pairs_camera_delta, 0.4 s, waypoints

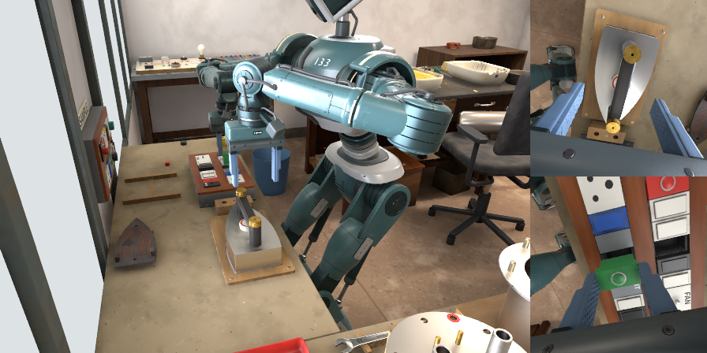R -109 -79 1194, -1 90 44, -96 11 -25, 44. L -20 2 813, 0 90 44, -96 12 -23, 75. Base. Camera 560, 0 -89 -45

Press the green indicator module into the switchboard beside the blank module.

R: position x=+1 y=+3 z=+0 rotation rx=-0.1 ry=+0.0 rz=+0.0 grip=-8 | L: position x=+0 y=+0 z=+0 rotation rx=+0.2 ry=-0.4 rz=-0.5 | base forward=-1 left=+0 turn_left=+0.0
